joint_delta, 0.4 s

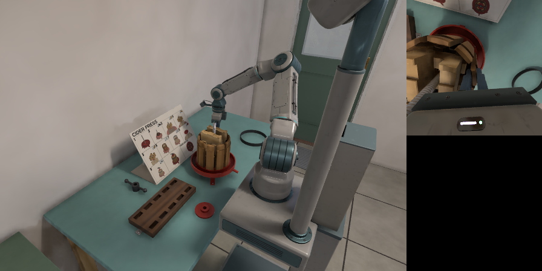R joints 77 51 59 107 -53 55 -12, 462 -291 209, 1 1 -100, 30 -95 0, 11. Torso joints 597. Base. Camera -82 738 894, 45 -72 -53, -85 -53 1

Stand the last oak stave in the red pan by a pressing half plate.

R493507490500492491505489 B500500500
